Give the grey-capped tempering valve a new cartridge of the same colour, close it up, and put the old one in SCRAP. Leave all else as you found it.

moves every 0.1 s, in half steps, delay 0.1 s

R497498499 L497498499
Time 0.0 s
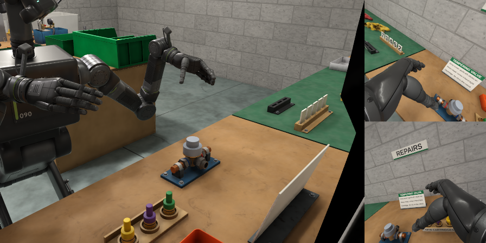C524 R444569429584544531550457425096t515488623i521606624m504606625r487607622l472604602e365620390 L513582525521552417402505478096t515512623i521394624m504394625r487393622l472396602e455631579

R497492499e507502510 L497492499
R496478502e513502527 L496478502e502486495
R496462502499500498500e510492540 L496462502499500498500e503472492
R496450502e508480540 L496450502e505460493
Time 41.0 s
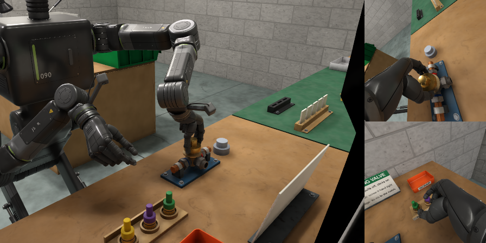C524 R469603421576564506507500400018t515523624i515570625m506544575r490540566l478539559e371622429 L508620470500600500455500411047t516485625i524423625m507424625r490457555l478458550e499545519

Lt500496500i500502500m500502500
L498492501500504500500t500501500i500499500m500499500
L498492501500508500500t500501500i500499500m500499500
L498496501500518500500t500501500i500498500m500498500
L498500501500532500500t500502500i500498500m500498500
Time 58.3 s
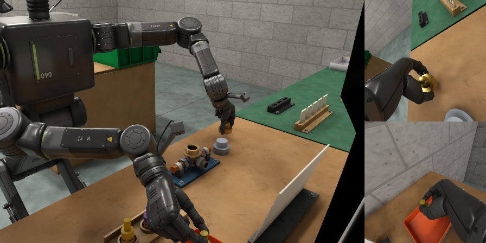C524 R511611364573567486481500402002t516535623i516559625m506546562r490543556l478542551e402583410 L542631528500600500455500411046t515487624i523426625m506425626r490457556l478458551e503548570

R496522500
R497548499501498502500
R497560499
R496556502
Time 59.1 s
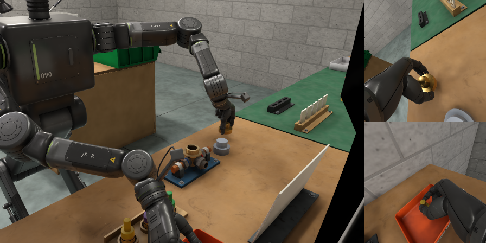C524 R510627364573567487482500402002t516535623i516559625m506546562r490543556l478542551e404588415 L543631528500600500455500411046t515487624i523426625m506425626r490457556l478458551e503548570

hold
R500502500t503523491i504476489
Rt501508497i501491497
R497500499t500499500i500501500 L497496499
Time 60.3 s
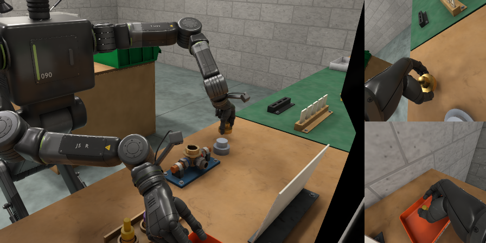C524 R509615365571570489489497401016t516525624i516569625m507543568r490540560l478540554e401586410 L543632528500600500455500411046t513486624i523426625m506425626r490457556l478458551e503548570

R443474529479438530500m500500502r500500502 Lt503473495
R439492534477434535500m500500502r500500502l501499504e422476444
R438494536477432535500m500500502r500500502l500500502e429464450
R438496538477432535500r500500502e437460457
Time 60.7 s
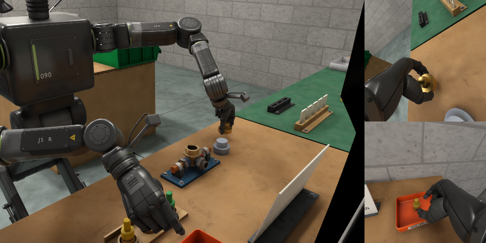C524 R495611373551586507540483410017t515524624i515570625m507543573r490540564l479539559e381581395 L542631528500600500455500411046t514487624i523426625m506425626r490457556l478458551e503548570

R438498538477430535500m500501502r500500502
R438498538477430535500
R438498538477430535500l501500500
R439498540477432535500
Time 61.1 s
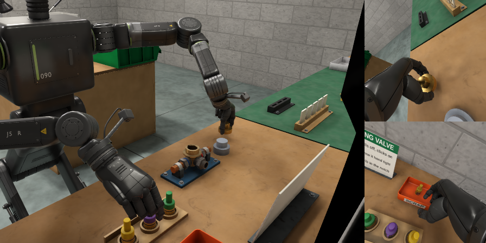C524 R481611382522597509582487444018t515524624i515570625m507543574r490540566l478539560e371572389 L542631528500600500455500411046t514487624i523426625m506425626r490457556l478458551e503548570

R443500538478436533500
R455510530483448526500
R468520522491464518500
R483516510495482509500 Lt503472494m500514496
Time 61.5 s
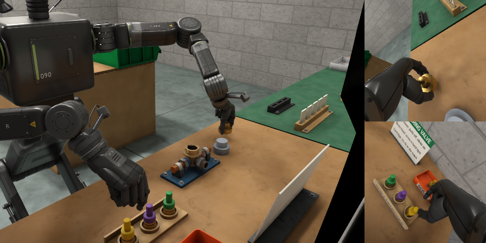C524 R471614388501600501598499479018t515524624i515570625m507544575r490540566l479539560e368569387 L542631528500600500455500411046t514487624i523426625m506425626r490457556l478458551e503548570

hold
hold
R497498499
R497502499
R496518497
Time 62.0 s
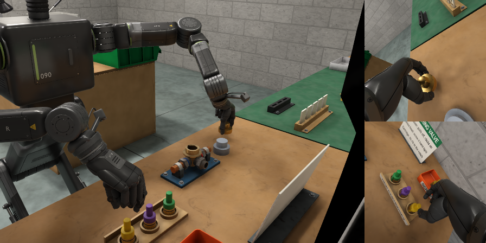C524 R470615388500600500598500482018t515524624i515570625m507544575r490540566l479539560e368569387 L542631528500600500455500411046t514487624i524426625m507425626r490457556l478458551e503548570

R496536497e499510503
R496546497
R496542495
R495526498
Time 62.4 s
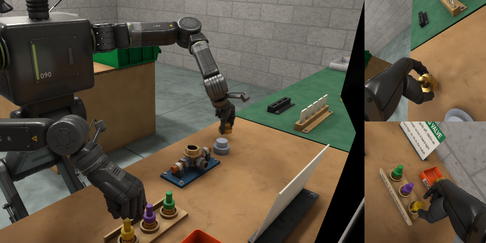C524 R470623388500600500598500482018t515524624i515570625m507544575r490540566l479539560e368571388 L542631528500600500455500411046t514487624i524426625m507425626r490457556l478458551e503548570

R496508500
hold
hold
Rt500504500i500495500
hold
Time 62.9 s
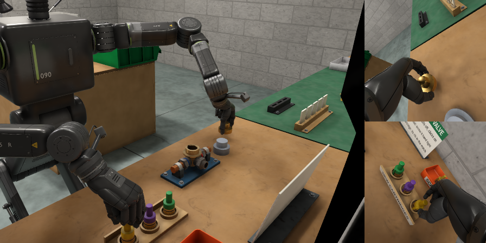C524 R470625388500600500598500482017t515525624i515569625m507544575r490540566l479539560e368573388 L542631528500600500455500411046t514487624i524426625m507425626r490457556l478458551e503548570

Lt504472495
Rt499503500i500495500
Rt499503500i500495500
Ri500495500
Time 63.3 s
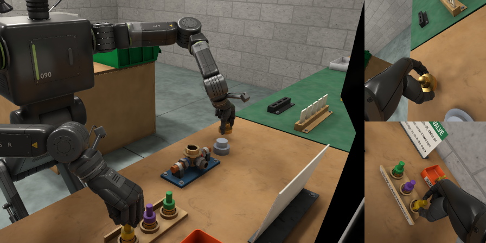C524 R470625388500600500598500482009t515529624i515563626m507544575r490540566l479539560e368573388 L542631528500600500455500411046t516487625i524426625m507425626r490457556l478458551e503548570

Rt500503500i501495500
Rt500503500i500495500
Rt500503500i500494500 Lt501472494
Rt500501500i500497499
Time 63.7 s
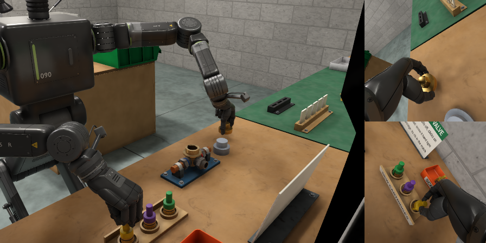C524 R470625388500600500598500482005t515531624i515560626m507544575r490540566l479539560e368573388 L542631528500600500455500411046t516487625i524426625m507425626r490457556l478458551e503548570

Rt501506498i502492497m500500498r500500499l500500499
Rt501512496i502488495m500500497r500500497l500500497
R497488499t501514496i502487495
R497470499t501514496i502487495m500500497r500500497
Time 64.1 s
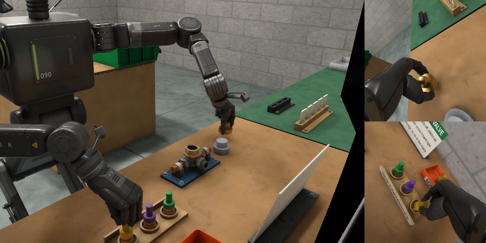C524 R470625388500600500598500482004t515532624i516558625m507544572r490540564l479539558e368573388 L542631528500600500455500411046t516487625i524426625m507425626r490457556l478458551e503548570

R497444499m500500497r500500497l501501498
R498422501m500500497l501501498
R503408512m500500497r500500497l501501498
R513408532t502514496m500500497r500501497l500500498e523458498
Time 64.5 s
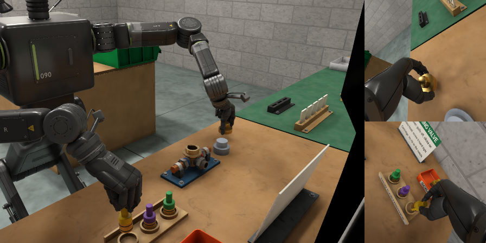C524 R470610388500600500598500481003t515532624i516557625m507544569r490540560l479540555e368567387 L542631528500600500455500411046t516487625i524426625m507425626r490457556l478458551e503548570

R525428557e539462503
R534462581m500500497r500501497l500500498 Lt500472494
R540488594
R542498597m500500497r500501498l500501498
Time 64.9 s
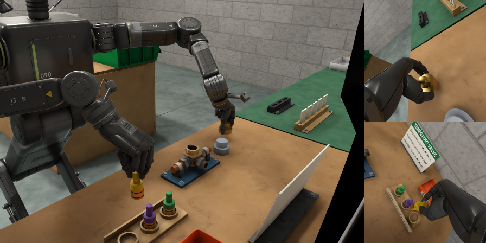C524 R476601401500600500598500482003t515532624i516557625m507544566r490541558l478540553e374562388 L542631528500600500455500411046t515487624i524426625m507425626r490457556l478458551e503548570

R543498599
R541498596
R541498596m500501499r500501499l500501499e568496536
R542498597e572496543
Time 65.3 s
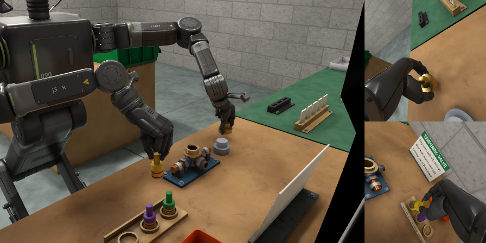C524 R486601422500600500598500481003t515532624i516557625m507544564r490542556l478541551e388563393 L543631528500600500455500411046t514487624i524426625m507425626r490457556l478458551e503548570

R542498597e572496550
R542496597e571496555
R540498598e568496558
R539498596e566496564
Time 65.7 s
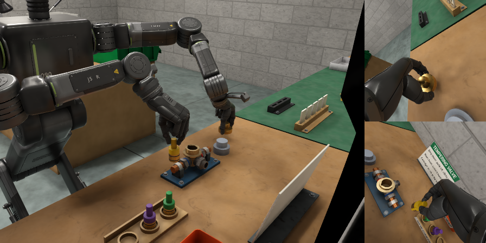C524 R497601446500600500598500481004t515532624i516558625m507545563r490543556l478542551e407561407 L543631528500600500455500411046t514487624i524426625m507425626r490457556l478458551e503548570

R541498596e565496571
R541498596e562480574
R534504581e548474563
R522516556e531490547 Lt503473495
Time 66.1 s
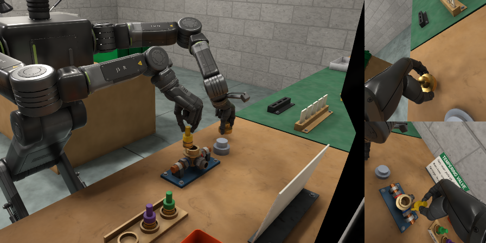C524 R506602464499600500598501482004t515532624i516558625m507545563r490543556l478542551e417560418 L543631528500600500455500411046t514487624i524426625m507425626r490457556l478458551e503548570

R510518531
R501510511
R498500501
hold
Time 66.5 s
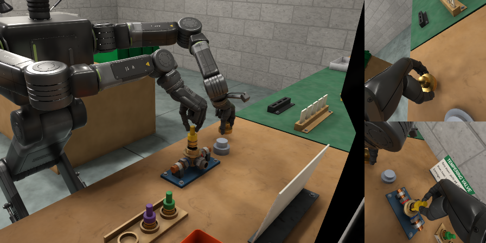C524 R508605469500600500598500481004t515532624i516558625m507545563r490543556l478542551e421559424 L542631528500600500455500411046t515487625i524426625m507425626r490457556l478458551e503548569

hold
hold
hold
R496496500
hold
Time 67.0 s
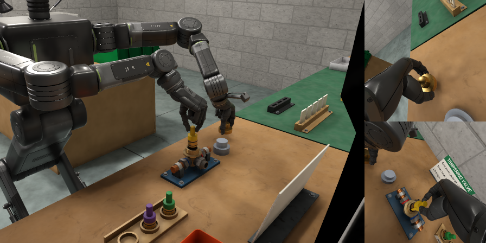C524 R508605470500600500598500482004t515532624i516558625m507545563r490543556l478542551e421559424 L542631528500600500455500411046t515487625i524426625m507425626r490457556l478458551e503548570

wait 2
R499500498501502502500
R502502499500504504500
R500506500
R498508501
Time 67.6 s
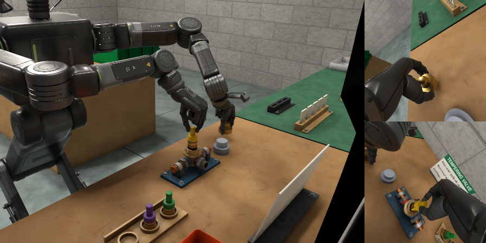C524 R509606470498600500598502480004t515532624i516558625m507545563r490543556l478542551e422559426 L542631528500600500455500411046t515487625i524426625m507425626r490457556l478458551e503548570

R496510497
R495508498
R496508500
R497508499 Lt502472494
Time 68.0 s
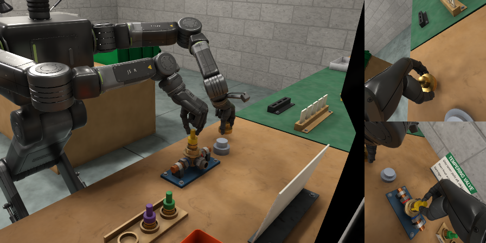C524 R509608469498600500598502480004t515532624i516558625m507545563r490543556l478542551e422561426 L542631528500600500455500411046t515487625i524426625m507425626r490457556l478458551e503548570

hold
hold
hold
R496500500t503522492i504479491r500500501l501500501
